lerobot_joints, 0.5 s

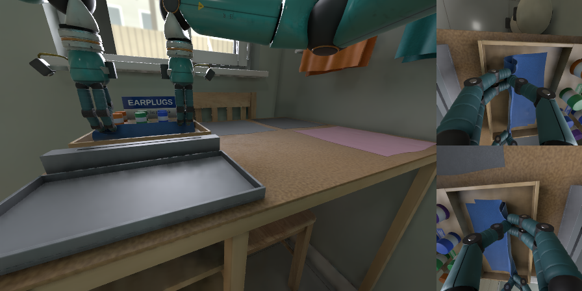R joints 109 45 -61 86 -100 96 62, 590 -70 59, 12 1 -99, -99 -2 -12, 0, tips 0 -5 143, 12 5 145, -12 5 145. L joints 119 54 -79 91 -89 85 65, 583 108 57, 12 1 -99, 99 3 12, 0, tips 0 5 143, 12 -5 145, -12 -6 145. Torso joints 340. Base. Head -19 19. Camera 178 -30 123, 90 -31 -32, -32 -95 0
{"right_j1.pos": 109.2, "right_j2.pos": 45.0, "right_j3.pos": -61.0, "right_j4.pos": 86.0, "right_j5.pos": -100.4, "right_j6.pos": 96.2, "right_j7.pos": 62.0, "right_grip.pos": 0, "right_thumb_x.pos": 0.0, "right_thumb_y.pos": -5.3, "right_thumb_z.pos": 142.7, "right_index_x.pos": 11.5, "right_index_y.pos": 4.9, "right_index_z.pos": 144.9, "right_middle_x.pos": -11.5, "right_middle_y.pos": 4.6, "right_middle_z.pos": 145.3, "left_j1.pos": 119.2, "left_j2.pos": 54.5, "left_j3.pos": -79.5, "left_j4.pos": 91.0, "left_j5.pos": -88.9, "left_j6.pos": 84.5, "left_j7.pos": 64.9, "left_grip.pos": 0, "left_thumb_x.pos": 0.0, "left_thumb_y.pos": 5.0, "left_thumb_z.pos": 142.7, "left_index_x.pos": 11.5, "left_index_y.pos": -5.4, "left_index_z.pos": 144.6, "left_middle_x.pos": -11.5, "left_middle_y.pos": -5.9, "left_middle_z.pos": 144.8, "t1.pos": 339.7, "forward.pos": 0.0, "left.pos": 0.0, "turn_left.pos": 0.0, "pan.pos": -18.8, "tilt.pos": 19.0}

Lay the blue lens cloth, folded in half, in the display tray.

{"right_j1.pos": 107.9, "right_j2.pos": 44.5, "right_j3.pos": -61.2, "right_j4.pos": 85.4, "right_j5.pos": -99.2, "right_j6.pos": 96.3, "right_j7.pos": 61.8, "right_grip.pos": 0, "right_thumb_x.pos": 0.0, "right_thumb_y.pos": 9.4, "right_thumb_z.pos": 134.7, "right_index_x.pos": 11.5, "right_index_y.pos": -6.8, "right_index_z.pos": 139.5, "right_middle_x.pos": -11.5, "right_middle_y.pos": -8.2, "right_middle_z.pos": 139.0, "left_j1.pos": 117.7, "left_j2.pos": 53.9, "left_j3.pos": -79.6, "left_j4.pos": 90.2, "left_j5.pos": -87.6, "left_j6.pos": 84.6, "left_j7.pos": 64.2, "left_grip.pos": 0, "left_thumb_x.pos": 0.0, "left_thumb_y.pos": -9.0, "left_thumb_z.pos": 134.7, "left_index_x.pos": 11.5, "left_index_y.pos": 5.8, "left_index_z.pos": 139.3, "left_middle_x.pos": -11.5, "left_middle_y.pos": 5.5, "left_middle_z.pos": 139.1, "t1.pos": 339.7, "forward.pos": 0.0, "left.pos": 0.0, "turn_left.pos": 0.0, "pan.pos": -18.7, "tilt.pos": 19.0}
